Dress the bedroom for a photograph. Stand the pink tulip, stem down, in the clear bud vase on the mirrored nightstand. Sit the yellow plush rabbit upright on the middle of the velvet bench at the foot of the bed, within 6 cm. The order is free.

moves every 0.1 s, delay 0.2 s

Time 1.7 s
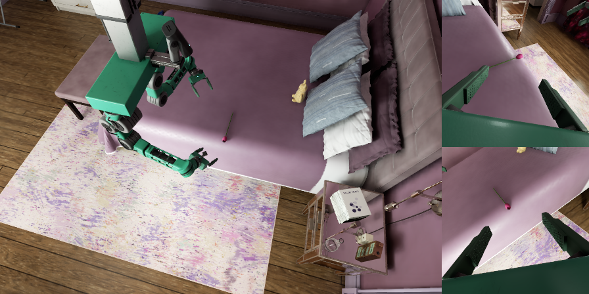C560 R483855440547558566579506438104e370816442 L473852562550557435419504441104e400813518

hold
B501499503
B503496509
B506492519
B509487529
B513483539
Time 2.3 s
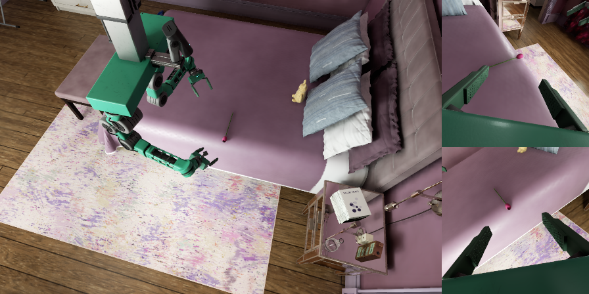C560 R485855440546558568580507440104e372816439 L472852562551557436421504439104e400813516

B516479547
B518476555
B521473563
B523470570
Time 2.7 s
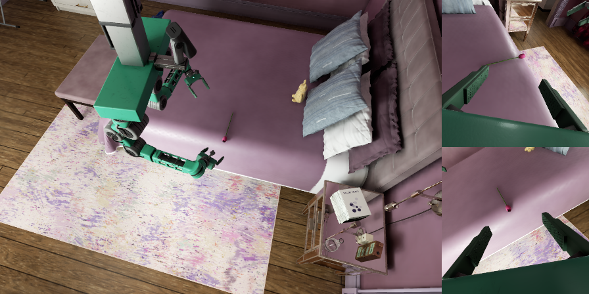C560 R494855442538558572586506449104e379816431 L467852562558557442428504431104e401813510

B525468575
B527467579
B529466582
B529465584
